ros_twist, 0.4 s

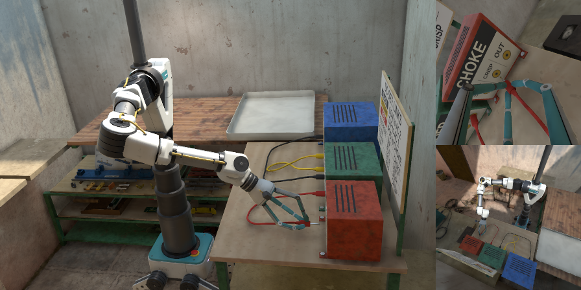R 645 -433 56, 75 2 -66, -66 -2 -75, 14, tips 0 -11 197, 13 7 198, -13 7 198. Base. Camera 723 -1508 867, -26 86 -43, 96 24 -11

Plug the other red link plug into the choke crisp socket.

twist: {linear: {x: 0.032, y: 0.002, z: 0.002}, angular: {x: -0.01, y: -0.07, z: 0.07}}
gripper: {position: 0.024}
thumb: {thumb_x: 0.000, thumb_y: -0.009, thumb_z: 0.003}
index: {index_x: 0.007, index_y: 0.010, index_z: 0.008}
middle: {middle_x: -0.007, middle_y: 0.010, middle_z: 0.008}
cmd_vel: {linear: {x: 0.000, y: 0.000}, angular: {z: 0.000}}
